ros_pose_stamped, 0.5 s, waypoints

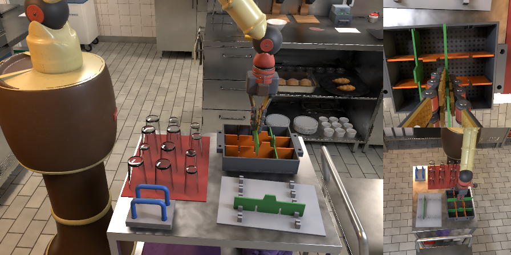R 691 -163 122, 0 0 -100, -100 9 0, 3. Base. Camera 461 -1072 699, 2 84 -54, 100 -2 0
pose: {position: {x: 0.6909, y: -0.1635, z: 0.1221}, orientation: {x: -0.673, y: 0.740, z: -0.001, w: 0.000}}
gripper: {position: 0.0031}
base: {forward: 0.0000, left: 0.0000, turn_left: 0.000}

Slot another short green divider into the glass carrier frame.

pose: {position: {x: 0.6910, y: -0.1638, z: 0.0955}, orientation: {x: -0.673, y: 0.740, z: -0.001, w: 0.000}}
gripper: {position: 0.0000}
